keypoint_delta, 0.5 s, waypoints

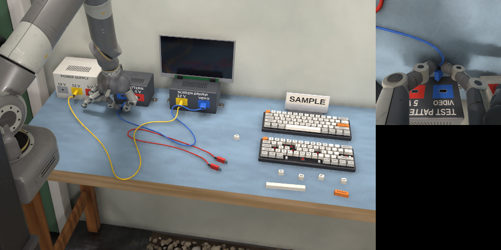R -243 977 1472, 7 97 25, -96 -1 28, 9, tips 0 -17 176, 30 126 155, 0 15 178, -30 126 156. Camera 1822, 0 58 81, 100 0 0

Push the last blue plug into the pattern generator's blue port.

R500501500495499501504499499t500503501i500500500m500500500r500500500
